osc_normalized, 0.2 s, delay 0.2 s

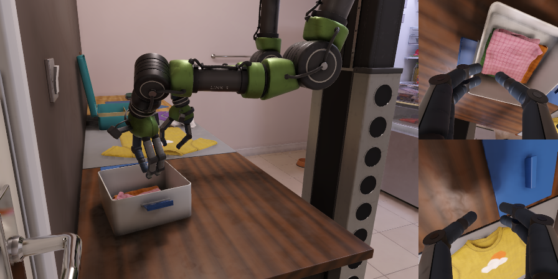R 415 -266 97, 31 -5 -95, 94 -11 31, 35, tips 0 -27 145, 12 25 146, -12 26 146. L 545 89 147, -9 -2 -100, 39 -92 -2, 21, tips 0 20 145, 12 -18 146, -12 -18 146. Base. Camera 627 792 425, -31 -91 -28, -95 32 1

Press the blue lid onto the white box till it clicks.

[0.196, 0.033, -0.026, 0.003, 0.048, 0.064, 0.44, 0.000, 0.000, 0.000, 0.000, 0.000, 0.000, 0.000, 0.000, 0.000, -0.010, 0.103, -0.014, -0.201, 0.039, 0.271, 0.67, 0.000, 0.000, 0.000, 0.000, 0.000, 0.000, 0.000, 0.000, 0.000, 0.000, 0.000, 0.000]
